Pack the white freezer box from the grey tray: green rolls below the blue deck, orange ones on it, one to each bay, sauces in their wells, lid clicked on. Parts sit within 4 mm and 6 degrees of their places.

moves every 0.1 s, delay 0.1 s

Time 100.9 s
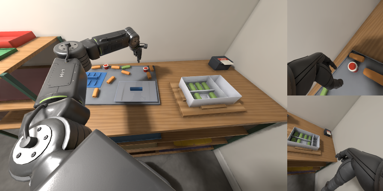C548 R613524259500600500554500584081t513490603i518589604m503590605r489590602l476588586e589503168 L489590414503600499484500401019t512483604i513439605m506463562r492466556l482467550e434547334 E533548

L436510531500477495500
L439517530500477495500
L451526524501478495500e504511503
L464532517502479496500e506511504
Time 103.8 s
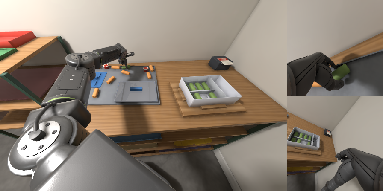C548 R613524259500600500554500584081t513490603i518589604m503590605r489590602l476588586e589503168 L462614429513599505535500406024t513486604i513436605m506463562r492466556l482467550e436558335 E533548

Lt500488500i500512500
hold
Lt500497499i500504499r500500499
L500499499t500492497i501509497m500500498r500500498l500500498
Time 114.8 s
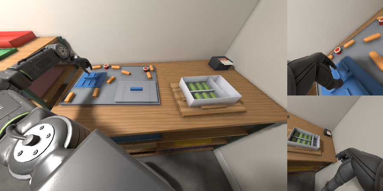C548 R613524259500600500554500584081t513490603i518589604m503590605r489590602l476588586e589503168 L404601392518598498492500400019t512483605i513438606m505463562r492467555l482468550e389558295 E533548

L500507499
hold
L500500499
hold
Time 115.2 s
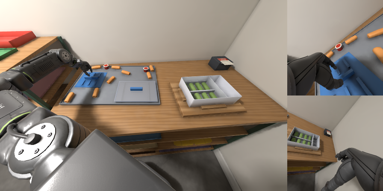C548 R613524259500600500554500584081t513490603i518589604m503590605r489590602l476588586e589503168 L403605392518598499496500400019t512483605i513438606m505463562r492467555l482468550e388558295 E533548

hold
L498507498501499500500t500495500i500506500
L495515497
L495521497t500498500i500503500
L497521498500499500500t501493498i501507498m500500499r500499499l500499499
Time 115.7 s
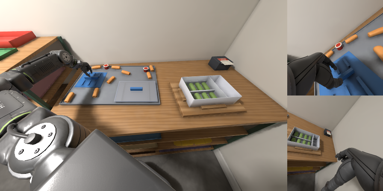C548 R613524259500600500554500584081t513490603i518589604m503590605r489590602l476588586e589503168 L402607392518598500497500400014t512479605i513442606m505463562r492467555l482468550e388558295 E533548

L499515499t500499500i500501500m500500501r500499500l500499500
hold
Lr500500501l500500501
hold
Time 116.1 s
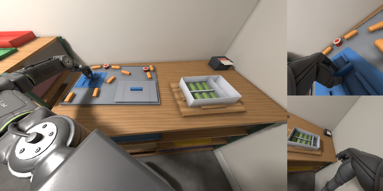C548 R613524259500600500554500584081t513490603i518589604m503590605r489590602l476588586e589503168 L402613392518598500497500400010t513477604i513444605m505463562r492466555l482467550e389558296 E533548

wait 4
L502498498
hold
hold
hold
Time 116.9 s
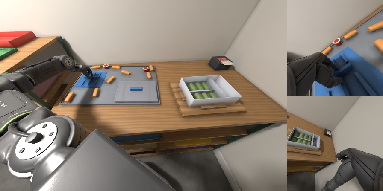C548 R613524259500600500554500584081t513490603i518589604m503590605r489590602l476588586e589503168 L402613392518598500498500400012t513478605i513444606m505463563r492466556l482467550e389558296 E533548

hold
Lt500494500i500506500
hold
Lt500495500i501507500
Lt500495500i501507500
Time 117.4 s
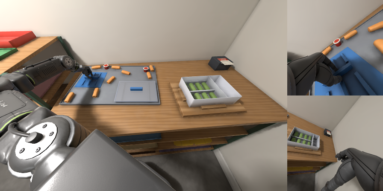C548 R613524259500600500554500584081t513490603i518589604m503590605r489590602l476588586e589503168 L402613392518598500498500400004t513473605i513449606m505463563r492466556l482467550e389558296 E533548

Lt500495500i501507500
Lt500498500i500503499
Lt500495498i501507497m500500499r500500499
Lt501490496i502511495m500500497r500500497l500500498
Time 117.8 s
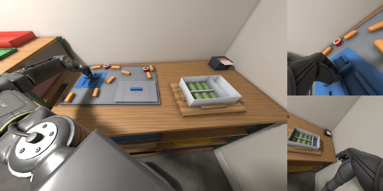C548 R613524259500600500554500584081t513490603i518589604m503590605r489590602l476588586e589503168 L402613392518598500498500400001t513471605i513452606m505463563r492466556l482467550e389558296 E533548

Lt501487495i502514495l501500498
Li502513495m500500497l501500498
L500492499m500500497r500500498l501500498e500503498
L500480499r500500498e499503497
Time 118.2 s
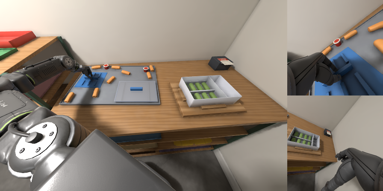C548 R613524259500600500554500584081t513490603i518589604m503590605r489590602l476588586e589503168 L402613392518598499498500400000t513471604i513453606m505463559r492466553l483467548e389558295 E533548

L506466498501499500500m500500497r500500498l500500498
L515453495501496500500
L528448492501494500500t502488496m500500498r500500498l500500498
L541450489501493500500m500500498r500500498
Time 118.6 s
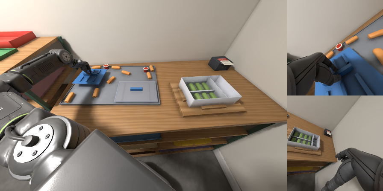C548 R613525259500600500554500584081t513490603i518589604m503590605r489590602l476588586e589503168 L405602391518598501500501400000t512471604i513453606m505463556r492466551l482467546e388559294 E533548

L551457487501494500500
L558464486501494500500m500500498r500499498l500499498
L562469485501494500500
L565474484501494500500
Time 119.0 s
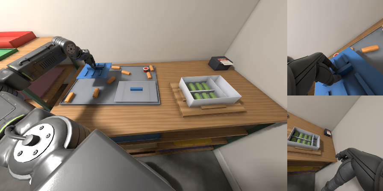C548 R613525259500600500554500584081t513490603i518589604m503590605r489590602l476588586e589503168 L421589388517598503507502400000t512471604i513453606m505463554r492466548l482466544e387557293 E533548

L567480484501494500500
L568486484501494500500m500499499r499499499l500499500
L568492483501495499500
L568495483501495499500
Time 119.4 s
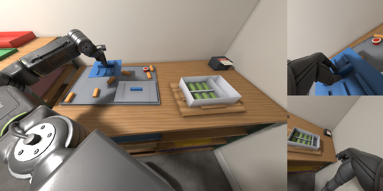C548 R613525259500600500554500584081t513490603i518589604m503590605r489590602l476588586e589503168 L443583383516599506515503401000t512471604i513453606m505462553r491465547l482465543e390556299 E533548

L562498484501496499500
L550499487500497500500
L539499490500498500500
Re500501500 L532499492e516488518
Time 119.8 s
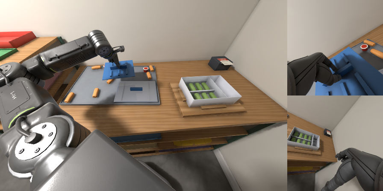C548 R613525259500600500554500584081t513490603i518589604m503590605r489590602l476588586e589503168 L462582378516598507519504402001t513471604i513453606m505462553r491465547l482465543e397554309 E533548

L530499492500499500500e515482515
L539497490501498500500e522469519
L551497487501497500500e531460524
L560498485501497500500e544455528
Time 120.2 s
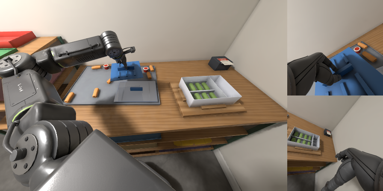C548 R613524259500600500554500584081t513490603i518589604m503590605r489590602l476588586e589503168 L475582376517598508521504402001t513471604i513453606m505462553r491465547l482465543e403549315 E533548

L565498484501498500500e552456528
L567498483501499500500e559455525
L568499483501499500500e565455521
L568499483501500500500e570456515
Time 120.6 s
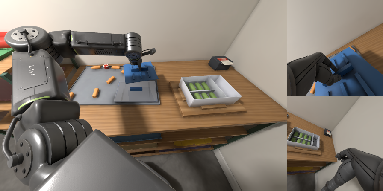C548 R613524259500600500554500584081t513490603i518589604m503590605r489590602l476588586e589503168 L496582371516598509523505403001t513471604i513453606m505462553r491465547l482465543e418534324 E533548

L567499483e572461509
L567498483501501500500e573467504
L567498483e572476501
L568499483501502500500e573479495
